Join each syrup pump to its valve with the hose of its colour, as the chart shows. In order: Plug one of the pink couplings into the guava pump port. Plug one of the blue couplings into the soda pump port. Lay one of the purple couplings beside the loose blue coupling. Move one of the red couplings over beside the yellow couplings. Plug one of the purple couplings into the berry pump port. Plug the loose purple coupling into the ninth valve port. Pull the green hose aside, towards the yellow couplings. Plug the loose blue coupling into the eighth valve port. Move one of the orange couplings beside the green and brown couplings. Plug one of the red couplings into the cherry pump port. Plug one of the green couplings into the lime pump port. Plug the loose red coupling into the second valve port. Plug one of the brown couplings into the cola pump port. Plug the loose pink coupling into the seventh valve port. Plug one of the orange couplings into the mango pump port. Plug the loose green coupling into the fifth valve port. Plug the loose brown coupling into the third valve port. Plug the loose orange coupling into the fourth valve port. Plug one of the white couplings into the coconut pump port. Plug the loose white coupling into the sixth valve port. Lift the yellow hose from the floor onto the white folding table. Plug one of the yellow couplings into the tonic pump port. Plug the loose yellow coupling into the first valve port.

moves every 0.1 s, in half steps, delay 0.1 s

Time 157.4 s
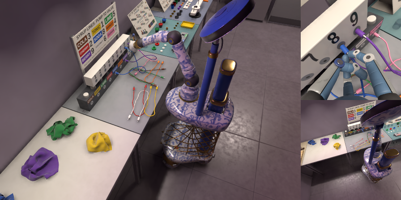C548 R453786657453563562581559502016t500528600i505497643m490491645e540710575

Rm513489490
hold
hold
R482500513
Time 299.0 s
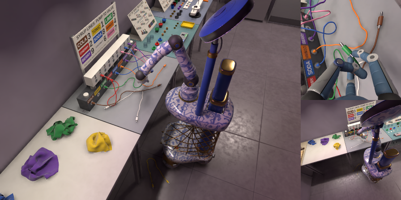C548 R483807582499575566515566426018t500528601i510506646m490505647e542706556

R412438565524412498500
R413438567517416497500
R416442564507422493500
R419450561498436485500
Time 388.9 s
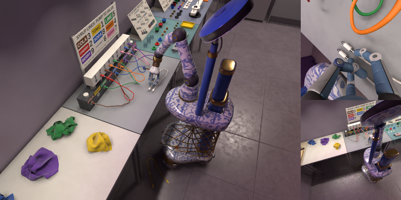C548 R500825586475584452538555575026t500528602i515509646m485508647e549708580

R492514488
R494518486500502500500
R495520487500502500500
R496520493
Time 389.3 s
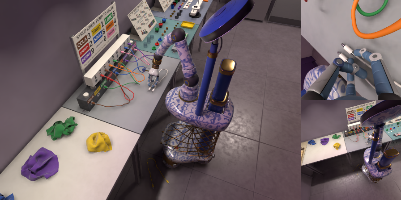C548 R499829583474584452540555574026t500528602i515509646m485508647e547709581

R497516497
R499510499
hold
Ri501502501m500503501
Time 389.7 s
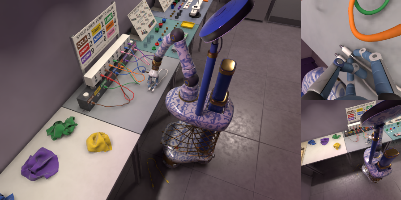C548 R498831583474584452540555574025t500528602i515507646m485507646e546710582

Ri501503502m499504501
Ri501505503m499505502
Ri491498500m509498500
Ri486495495m514495495
Rm512496495
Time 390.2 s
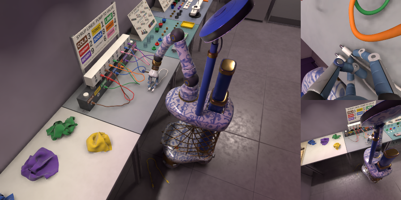C548 R498831583474584452540554574020t500528602i511506647m488506647e546709582

Ri491499496m507499496
Ri491500497m508501497
R500500500
Rt500500498
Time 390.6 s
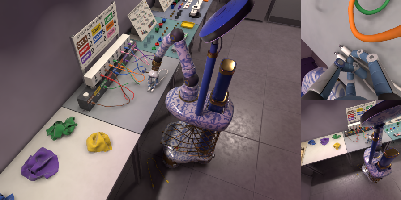C548 R498831583474584452540555574018t500528602i509505646m489505646e546710582

hold
hold
hold
R500490500
R501478501500502500500
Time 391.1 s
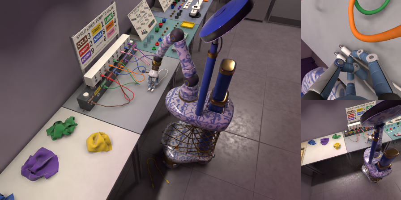C548 R498831583474584452540555574018t500528600i509505646m489505646e546710582

R503460506500504500500
R506446514501508499500
R511434526500514497500
R516430542497522497500
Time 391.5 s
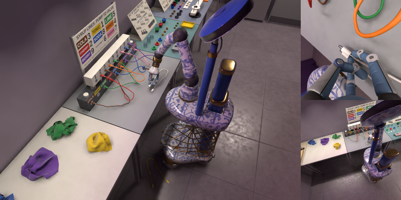C548 R499822585472584454543554572018t500528600i509506647m489506646e550706577

R525446561497532497500
R532466577497540494500
R537486592496548493500
R542500605494554495500
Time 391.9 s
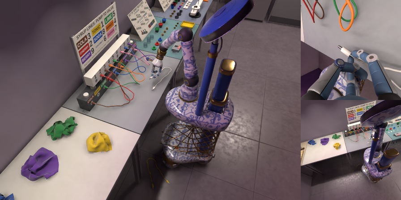C548 R505811599464584460561554558019t500528600i509506647m489506646e558703573

R546508612494558495500
R548506616496560496500
R550494620496562496500
R550484620494562495500
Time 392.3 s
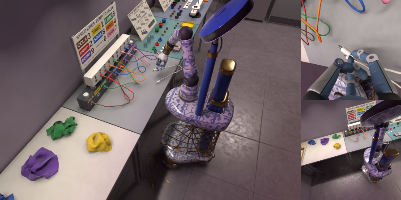C548 R514812623452584474581554525019t500528600i509506647m489506646e559705580

R547478617493562496500
R541474615494560497500
R522468608494552500500e507512528
R501464599496542502500
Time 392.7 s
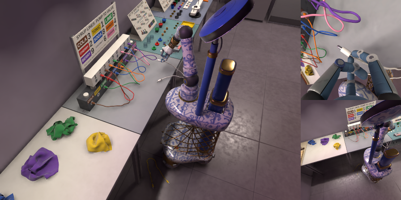C548 R524806651446584493583552481019t500528600i509506647m489506646e561708588

R472466589496530504500
R445468580495520506500
R416472572496510507500
R399474564497504509500
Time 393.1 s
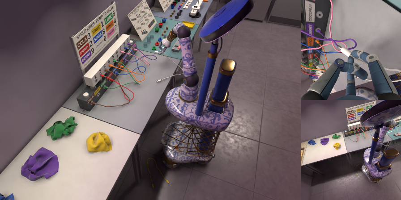C548 R514800668443582498578553466019t500528600i509506647m489506646e556713596

R392472555497502509500
R391470544496502507500
R396466529493504504500
R404464515493506502500
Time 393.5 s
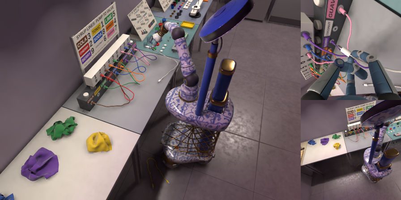C548 R495794677440580496575554463019t500528600i509506647m489506646e550720603

R418480497496508499500
R430504487496510496500
R444538484496510496500
R454568485496508496500
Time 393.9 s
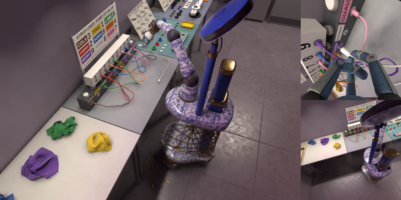C548 R479792677442581495574551456019t500528600i509506647m489506646e542725604

R463588487497506497500
R467592494499504499500
R472580498499504499500
R473562502
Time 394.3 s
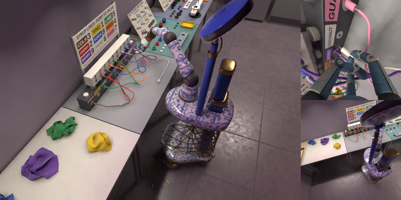C548 R471812675443582495573548451019t500528600i509506647m489506646e535733607

R477542504
R483528506
R489514506
R492506503
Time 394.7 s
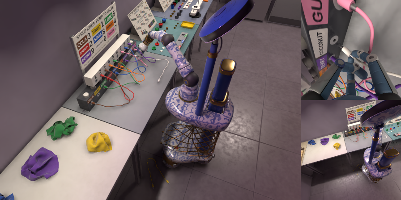C548 R467819676443582495573548451019t500528600i509506647m489506646e533737609

hold
hold
hold
hold
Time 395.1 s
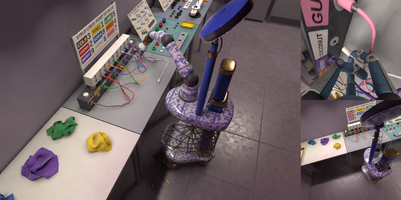C548 R466819676443582496573548451019t500528600i509506647m489506646e532738609

hold
R494500503503504506500
R489500506505508510500
R489498506505508513500
